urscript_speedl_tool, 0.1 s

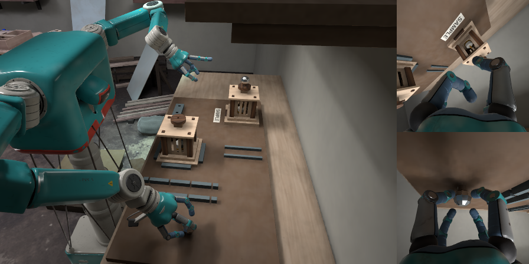R -41 612 422, 61 78 9, 45 -44 77, 43, tips 0 -28 123, 29 0 123, 0 29 123, -29 0 123. L -15 455 1019, 70 71 -8, 12 -1 99, 50, tips 0 32 123, -17 0 79, 0 -32 123, -93 0 111. Camera 671, -1 59 81, 100 1 0

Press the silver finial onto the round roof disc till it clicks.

speedl(in_tool([0.004, -0.008, 0.044, 0.00, 0.00, 0.00]), a=5) # right
rq_move(186) # right
set_thumb([0.000, 0.012, 0.000]) # right
set_index([-0.010, 0.000, 0.000]) # right
set_middle([0.000, -0.011, 0.000]) # right
set_ring([0.011, 0.000, 0.000]) # right
speedl(in_tool([0.000, 0.000, 0.000, 0.00, 0.00, 0.00]), a=5) # left
rq_move(155) # left
set_thumb([0.000, 0.000, 0.000]) # left
set_index([0.000, 0.000, 0.000]) # left
set_middle([0.000, 0.000, 0.000]) # left
set_ring([0.000, 0.000, 0.000]) # left
